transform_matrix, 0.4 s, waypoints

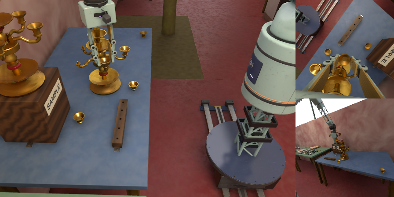R 821 56 246, 0 0 -100, 86 51 0, 50. Base. Camera 595 912 784, 3 -74 -67, -100 -4 0
matrix: -0.508 0.861 -0.004 0.821 0.861 0.508 0.000 0.056 0.002 -0.003 -1.000 0.246; gripper: 0.050
base: 0.000 0.000 0.000

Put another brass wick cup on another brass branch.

matrix: -0.508 0.861 -0.003 0.821 0.861 0.508 0.000 0.056 0.002 -0.003 -1.000 0.244; gripper: 0.040
